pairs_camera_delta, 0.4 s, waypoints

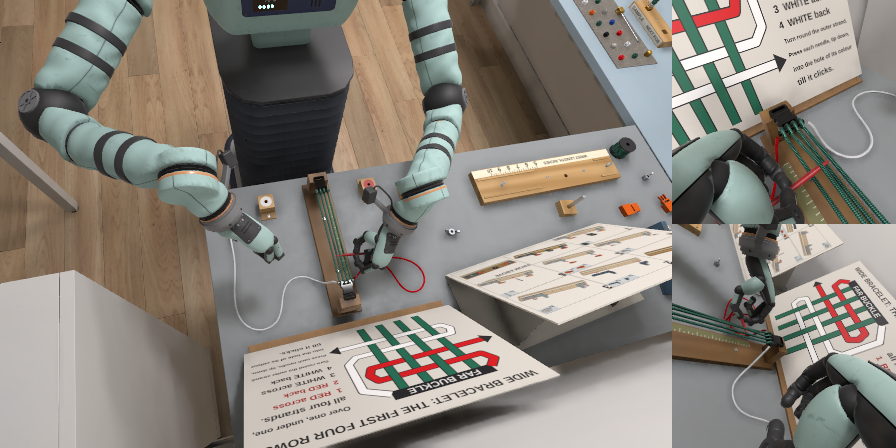R -132 45 692, -12 39 91, 85 52 -11, 7, tips 15 25 90, 15 54 91, 5 36 62. L 36 62 790, -63 14 76, -11 -99 9, 0, tips 14 -33 90, 16 -44 91, 5 -38 53. Base. Camera 1596, 12 -39 -91

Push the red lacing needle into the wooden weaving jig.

R: position x=-1 y=+0 z=+0 thumb thumb_x=+1 thumb_y=+0 thumb_z=+0 index index_x=+0 index_y=+0 index_z=+0 middle middle_x=+0 middle_y=+0 middle_z=-1 | L: position x=+2 y=-3 z=-8 rotation rx=+4.0 ry=+14.8 rz=-5.7 grip=+1 thumb thumb_x=+1 thumb_y=-11 thumb_z=-6 index index_x=+2 index_y=+9 index_z=-5 middle middle_x=+0 middle_y=+0 middle_z=+0 | base forward=+0 left=+0 turn_left=+0.0
